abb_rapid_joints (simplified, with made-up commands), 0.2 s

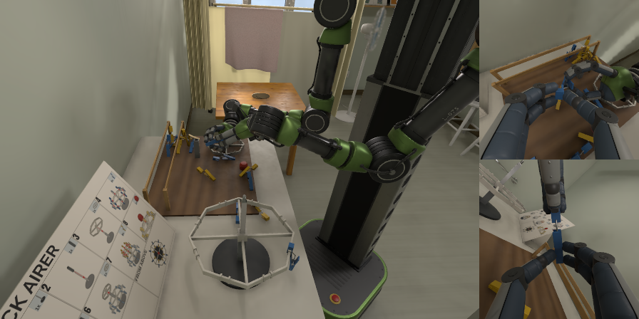R joints 59 -8 99 66 -104 -57, 445 -379 149, 92 37 16, 10 -59 80, 7, tips 0 -12 145, 12 12 147, -12 12 147. L joints -44 20 92 54 -85 50, 445 -313 197, 33 -74 -59, -93 -34 -10, 6, tips 0 13 145, 12 -10 146, -12 -9 146. Torso joints 640. Base. Camera 899 302 662, -53 -61 -58, -77 64 3
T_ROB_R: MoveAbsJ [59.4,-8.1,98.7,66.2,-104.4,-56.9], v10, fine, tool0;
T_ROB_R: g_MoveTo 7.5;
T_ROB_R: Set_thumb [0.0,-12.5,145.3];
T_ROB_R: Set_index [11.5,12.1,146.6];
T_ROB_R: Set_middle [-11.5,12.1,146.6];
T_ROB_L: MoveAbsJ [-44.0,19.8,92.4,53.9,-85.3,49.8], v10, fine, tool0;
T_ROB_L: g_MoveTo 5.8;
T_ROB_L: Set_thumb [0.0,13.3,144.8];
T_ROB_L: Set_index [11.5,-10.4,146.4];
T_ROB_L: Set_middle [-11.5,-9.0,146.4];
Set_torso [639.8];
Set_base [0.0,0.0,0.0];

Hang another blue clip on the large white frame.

T_ROB_R: Set_thumb [0.0,-13.6,145.4];
T_ROB_R: Set_index [11.5,12.6,146.6];
T_ROB_R: Set_middle [-11.5,12.6,146.6];
T_ROB_L: g_MoveTo 0.0;
T_ROB_L: Set_thumb [0.0,5.3,141.7];
T_ROB_L: Set_index [11.5,-4.4,144.2];
T_ROB_L: Set_middle [-11.5,-2.7,143.9];
